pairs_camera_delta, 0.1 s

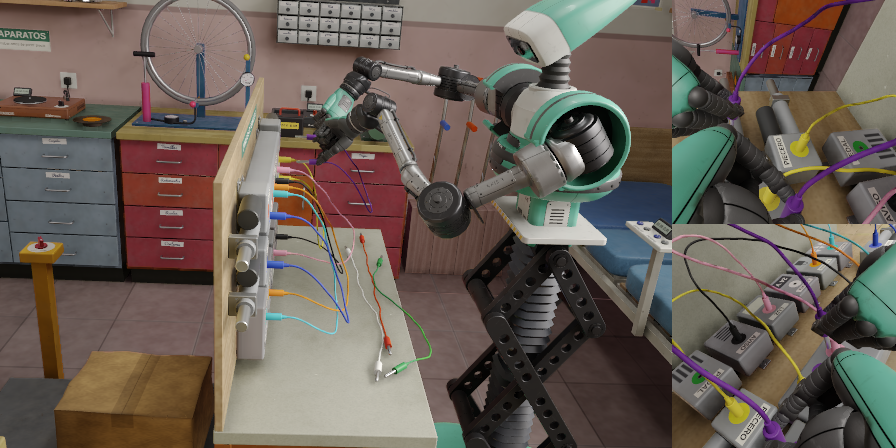R -51 -238 1771, -70 50 51, -8 65 -75, 3, tips 14 34 125, 16 58 127, 7 45 64, -10 43 57, -22 41 52. L -40 -163 1657, -70 70 14, 16 34 -93, 2, tips 15 -35 124, 16 -59 126, 7 -46 62, -10 -43 56, -22 -42 51. Base. Camera 1590, 6 -93 -36

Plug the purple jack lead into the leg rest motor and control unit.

R: position x=-19 y=+10 z=-11 rotation rx=+0.8 ry=-4.4 rz=-2.8 grip=-3 thumb thumb_x=+1 thumb_y=+13 thumb_z=-4 index index_x=+1 index_y=-13 index_z=-4 middle middle_x=+0 middle_y=+0 middle_z=-1 ring ring_x=+0 ring_y=+0 ring_z=+0 little little_x=+0 little_y=+0 little_z=+0 | L: position x=-27 y=+4 z=+10 rotation rx=+0.8 ry=+5.6 rz=+2.1 grip=-2 thumb thumb_x=+1 thumb_y=-15 thumb_z=-5 index index_x=+2 index_y=+16 index_z=-6 ring ring_x=+0 ring_y=+0 ring_z=+0 little little_x=+0 little_y=+0 little_z=+0 | base forward=+0 left=+0 turn_left=+0.0
